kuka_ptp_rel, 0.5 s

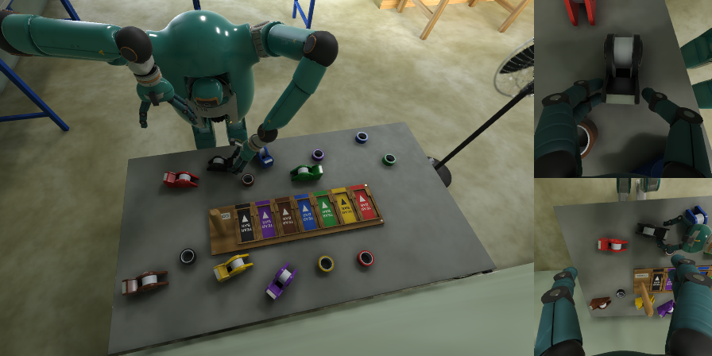R joints 133 66 -88 114 126 -89 -17, 353 -121 321, 0 0 -100, 0 100 0, 126, tips 0 -75 146, 12 74 147, -12 74 147. L joints 124 47 -140 121 21 10 143, 345 47 36, -10 -57 -81, -97 23 -5, 53, tips 0 35 145, 12 -35 146, -12 -35 146. Torso joints 472. Base. Camera 915 56 879, -49 12 -87, 19 98 3

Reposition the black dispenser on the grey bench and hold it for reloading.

R: PTP_REL {A1 0.00, A2 -0.15, A3 -0.02, A4 -0.10, A5 0.00, A6 0.00, A7 0.04}
L: PTP_REL {A1 -3.77, A2 2.23, A3 1.25, A4 -3.45, A5 -0.49, A6 7.05, A7 -1.68}
L: GRIP(34.3)
L: SET_thumb({thumb_x 0.0, thumb_y -14.7, thumb_z -1.9})
L: SET_index({index_x 0.0, index_y 12.9, index_z -0.9})
L: SET_middle({middle_x 0.0, middle_y 11.8, middle_z -0.9})
